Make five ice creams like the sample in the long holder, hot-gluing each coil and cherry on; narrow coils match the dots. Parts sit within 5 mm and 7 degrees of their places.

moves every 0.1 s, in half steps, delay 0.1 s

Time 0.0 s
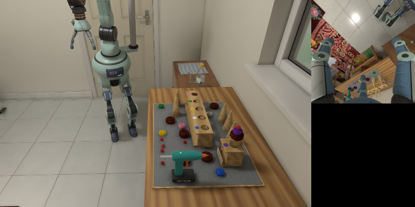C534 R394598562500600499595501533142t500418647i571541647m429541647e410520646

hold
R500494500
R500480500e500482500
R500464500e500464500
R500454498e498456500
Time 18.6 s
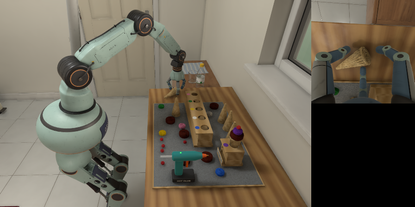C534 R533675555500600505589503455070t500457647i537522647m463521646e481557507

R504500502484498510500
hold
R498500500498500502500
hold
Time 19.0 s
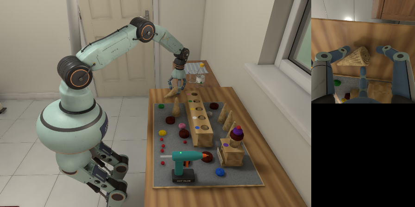C534 R533675555493600495589504455070t500457647i537522647m463521646e482566511

hold
hold
R500504500t500505500i496497500m504498500
R500508500500498500500
R500508498t500505500i496497500m504498500
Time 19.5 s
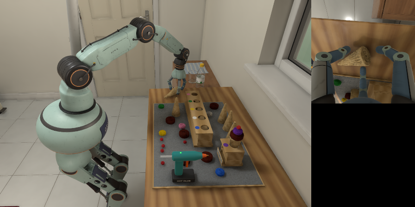C534 R533676555492600495589505455068t500458647i537521647m463521647e483566511

R498506498500498500500t500503499i496498499m504498499
R498504500t500507498i492495498m508495498
Rt500505500i496498500m504498500
Ri497498501m503498501
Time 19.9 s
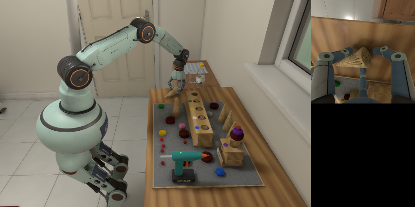C534 R533677555492600495590505457055t500464646i531517646m469518646e483567511

Rt500503501i497499501m502499501
Rt500504500i496498500m503498500
Rt500505500i496498500m499500500
Rt500499500i496498500m499500500
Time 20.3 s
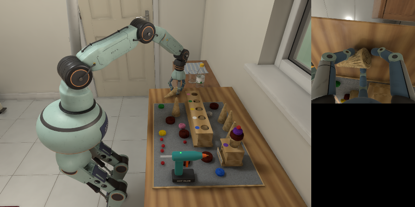C534 R533677555492600495590505457047t500469647i526515647m472516647e483567511

Rt500499500i496498500
Ri496498500
Ri496497500
Ri496497500
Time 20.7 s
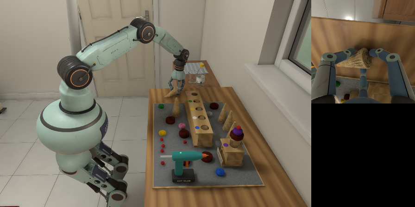C534 R533677555492600495590505457044t500468647i522513646m471517647e483567511

Ri496497500
Ri496498500
Rt500502499i499500499m501499499
Rt500505498i495497497m506497498
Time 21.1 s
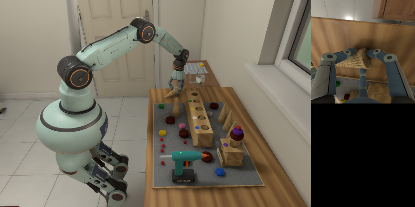C534 R533677555492600495590505457041t500468647i518510647m471517647e483567511

R500498500t500508498i492495496m510495497
R500490498502500498500m509495498
R502478496504502498500
R506452488516510494500
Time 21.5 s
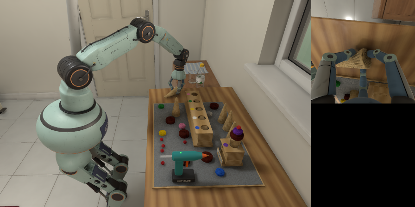C534 R533676555493600495590504457038t500470646i517509646m473516646e482566511

R510430478528518488500
R512422462536526480500i492496497
R516426454538532474500
R520428450534530464500
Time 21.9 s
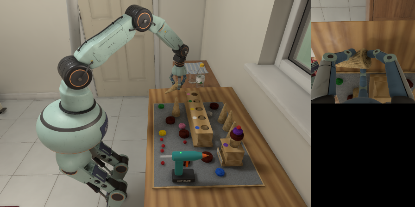C534 R535663551503599514584505447038t500470646i517509646m473516646e479548500

R520432448528524454500
R518436446518514446500
R520438446512510440500
R520440448510512440500
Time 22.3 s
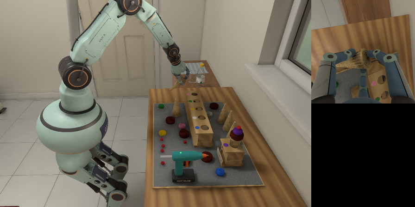C534 R540647539538587532573492432038t500470646i517510646m472516646e469528487

R524444446508516442500
R528444442506526442500
R530446438504536442500
R532460430500542444500
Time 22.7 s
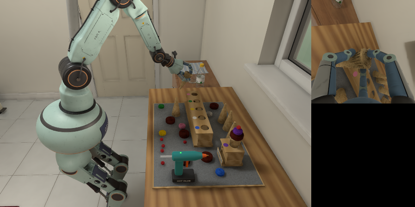C534 R546633528575559530555469423038t500470646i517510646m472516646e463522483

R534478430494542450500
R524502452492532466500
R512516474492520482500
R504514490494510492500
